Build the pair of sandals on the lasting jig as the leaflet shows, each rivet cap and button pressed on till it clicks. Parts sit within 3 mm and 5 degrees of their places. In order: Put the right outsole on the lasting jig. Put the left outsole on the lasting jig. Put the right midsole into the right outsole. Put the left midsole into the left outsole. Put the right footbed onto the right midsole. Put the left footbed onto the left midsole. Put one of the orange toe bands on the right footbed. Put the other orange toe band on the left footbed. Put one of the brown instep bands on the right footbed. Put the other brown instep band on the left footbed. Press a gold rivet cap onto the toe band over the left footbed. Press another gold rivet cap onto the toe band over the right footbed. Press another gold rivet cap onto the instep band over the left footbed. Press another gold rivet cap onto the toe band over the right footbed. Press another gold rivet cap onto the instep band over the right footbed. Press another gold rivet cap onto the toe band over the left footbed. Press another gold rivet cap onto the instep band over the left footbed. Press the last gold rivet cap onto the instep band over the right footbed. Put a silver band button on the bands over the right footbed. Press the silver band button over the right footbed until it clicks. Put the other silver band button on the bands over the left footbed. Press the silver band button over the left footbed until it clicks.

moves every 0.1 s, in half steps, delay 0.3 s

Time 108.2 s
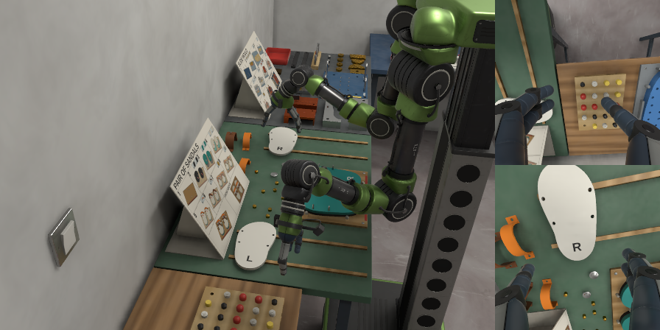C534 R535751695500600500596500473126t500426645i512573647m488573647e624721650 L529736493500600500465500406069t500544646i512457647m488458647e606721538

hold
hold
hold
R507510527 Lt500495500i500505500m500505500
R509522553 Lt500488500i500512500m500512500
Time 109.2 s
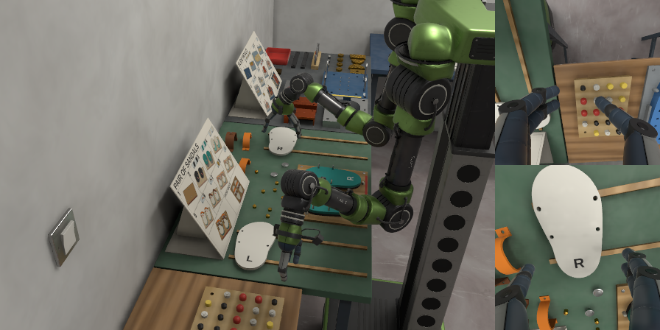C534 R536761704500600499596500473126t500426645i512573647m488573647e622729652 L529742493500600500465500406049t500534646i512467647m488468647e605729537

R506508521 Lt500497500i500503500m500504500
Lt500495499i500504499m500505499
Lt500488496i500510497m500511497
Lt500497499i500502499m500502499
Lt500502501i500500501m500498501
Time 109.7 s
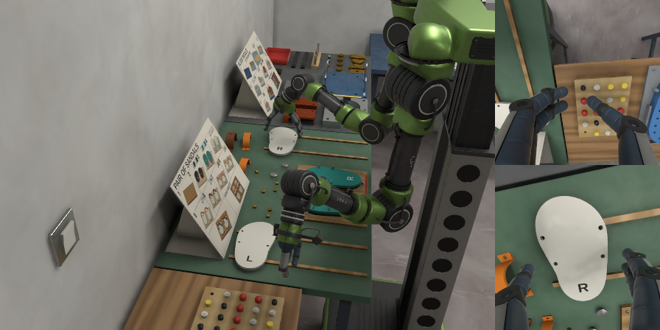C534 R539765714500600499596500473126t500426645i512573647m488573647e620729655 L529742493500600500465500406027t500522645i512478647m488479647e605729537

hold
Lm500497501
hold
hold
R501520496
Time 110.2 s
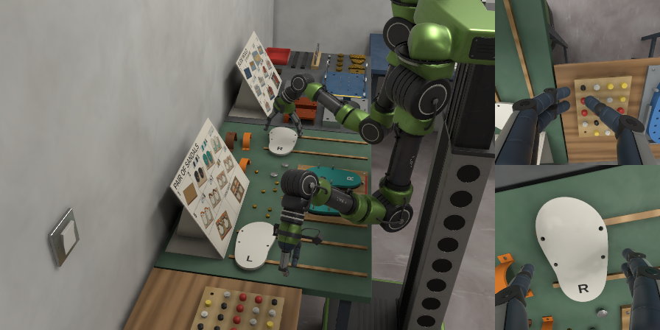C534 R539765714500600500596500473126t500426645i512573647m488573647e620729655 L529742493500600500465500406021t500520645i512481647m488481647e605729537

R499542494
R499554492
R501550496502500502500
R502534498
hold
hold
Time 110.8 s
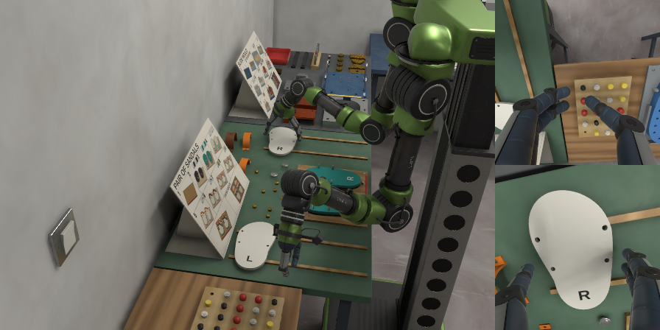C534 R538772713500600500596500473126t500426645i512573647m488573647e621729654 L529742493500600500465500406022t500520645i512481647m488481647e605729537

R502500500500500500500
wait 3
Rt500505500i500496500m500495500
hold
Rt500505500i500496500
Rt500504500i500496500m500496500
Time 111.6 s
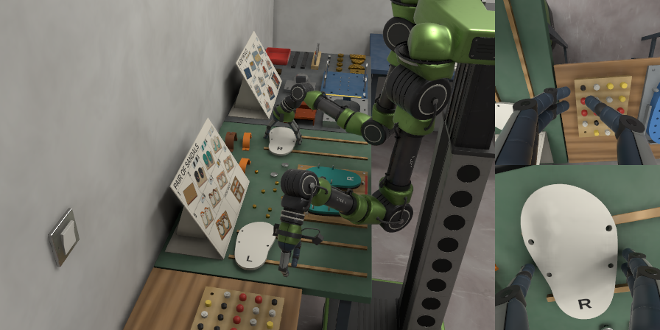C534 R538775713500600500596500473126t500426645i512573647m488573647e622729654 L529742493500600500465500406022t500520645i512481647m488481647e605729537

Rt500505500i500496500m500496500
Rm500496500
Rt500504500i500497500m500496500
Rt500501500i500501500m500499500
Rt500510502i500493502m500493502
Rt500521503i500485503m500485503
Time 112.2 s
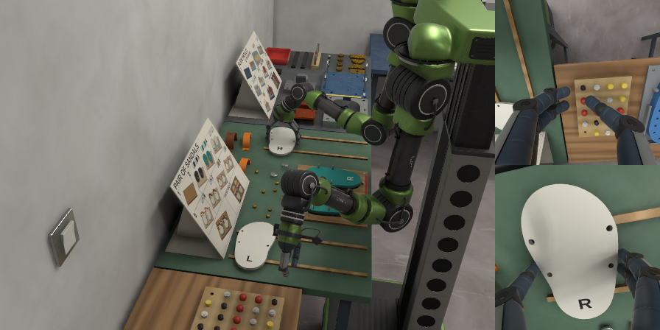C534 R538775713500600500596500473114t500434646i512566647m488565647e622729654 L529742493500600500465500406022t500520645i512481647m488481647e605729537

Rt500528502i500479503m500478503
hold
Rt500527501i500478502m500477502
Rt500526501
hold
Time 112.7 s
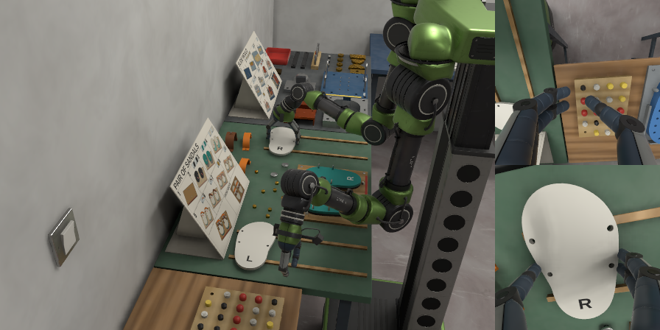C534 R538775713500600500596500473109t500438646i512565647m488564647e622729654 L529742493500600500465500406022t500520645i512481647m488481647e605729537

hold
R502480500
R503462495500498500500
R511442480500488500500
R523436455500474500500
R539442422500456500500
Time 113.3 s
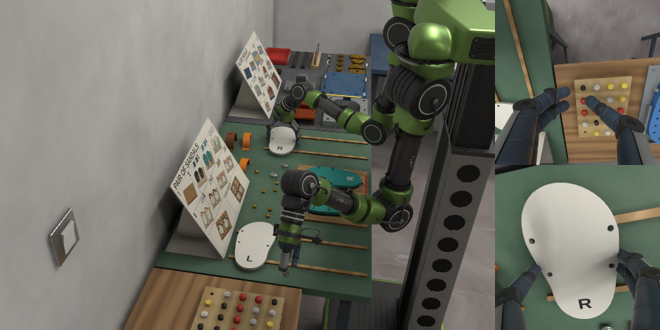C534 R538773713500600500596500473109t500438646i512564647m488564647e622729654 L529742493500600500465500406022t500520645i512481647m488481647e605729537

R553454395500440498500
R563466375498428498500
R568474366498422498500
R569480362498420498500
R569482362498420498500
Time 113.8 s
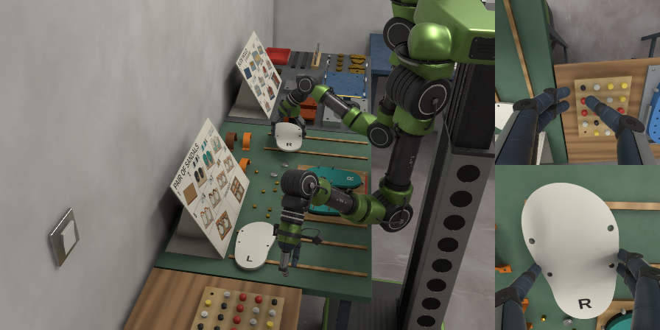C534 R545762698500600501600500502109t500438646i512564647m488564647e629729648 L529742493500600500465500406022t500520645i512481647m488481647e605729537

R569484360498420498500
R571486360498420498500
R573490359498420498500
R573494361498422498500
R576498365498424498500
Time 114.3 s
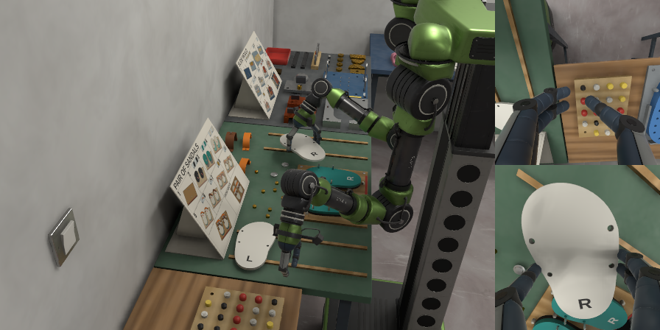C534 R558758670501600501584499554109t500438646i512564647m488564647e644728639 L529742493500600500465500406022t500520645i512481647m488481647e605729537

R574504369498428498500
R569514382496436499500
R559522398496444501500
R547528419496456501500
R532528440496466501500
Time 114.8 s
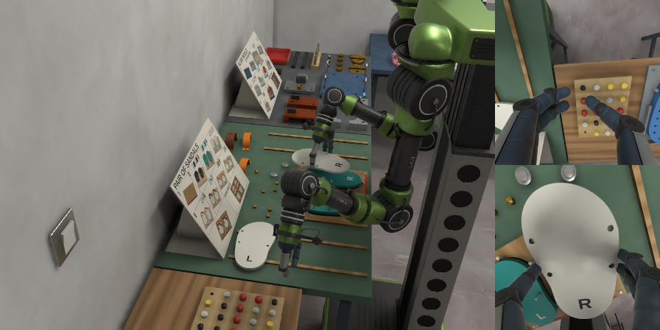C534 R570758646501600502551498586109t500438646i512564647m488564647e658725639 L529742493500600500465500406022t500520645i512481647m488481647e605729537

R520522464
R511512482
hold
hold
hold
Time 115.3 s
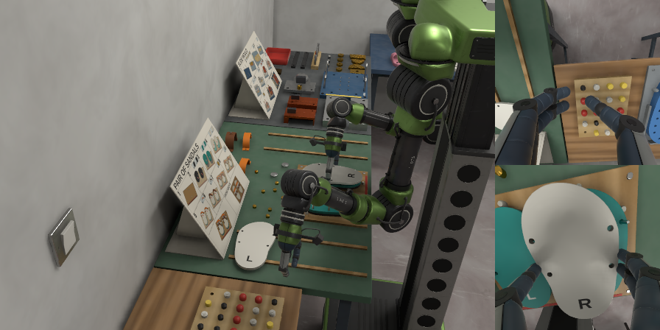C534 R577763632500600500527500596109t500438646i512564647m488564647e667722646 L529742493500600500465500406022t500520645i512481647m488481647e605729537

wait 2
R504500524
R506500546500498502500
R507502554
R506504548
R504504532
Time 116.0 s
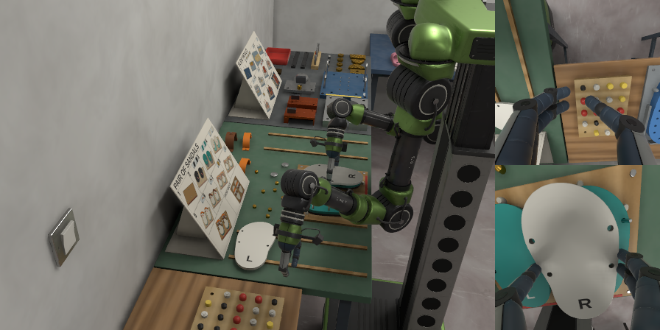C534 R578763633500600500526500596109t500438646i512564647m488564647e667722645 L529742493500600500465500406022t500520645i512481647m488481647e605729537

hold
R501502508502500500500
hold
R502500502
hold
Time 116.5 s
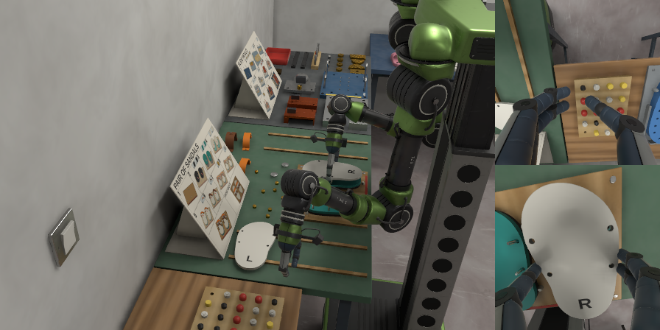C534 R579764641500600500526500597109t500438646i512564647m488564647e666722638 L529742493500600500465500406022t500520645i512481647m488481647e605729537

hold
R502502500
R502506500
R504510499
R504512501
R502514502
R502514502
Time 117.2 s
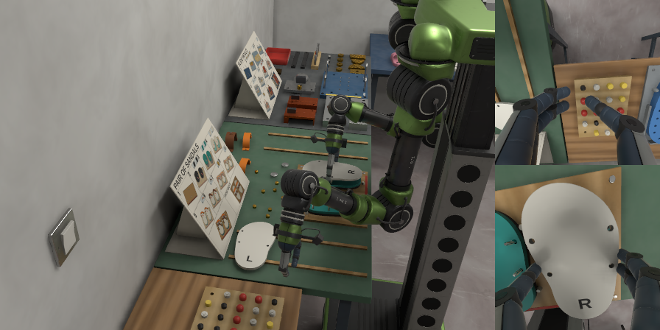C534 R579764641500600500526500597109t500438646i512564647m488564647e666722639 L529742493500600500465500406022t500520645i512481647m488481647e605729537

R502514500
R502514500
R502514500
R502514500
R502512500
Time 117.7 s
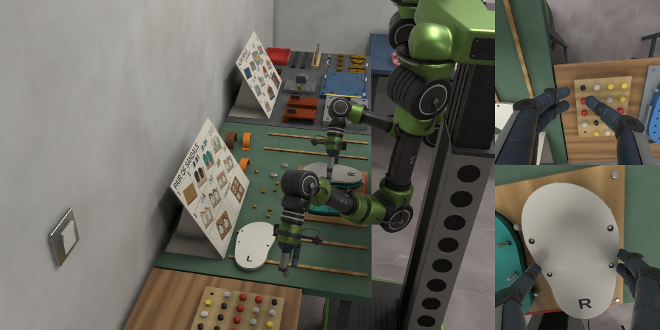C534 R579767641500600500526500597109t500438645i512564647m488564647e667721638 L529742493500600500465500406022t500520645i512481647m488481647e605729537

hold
hold
hold
Rt500513502i500490502m500489502
Rt500499500i500499500m500499500
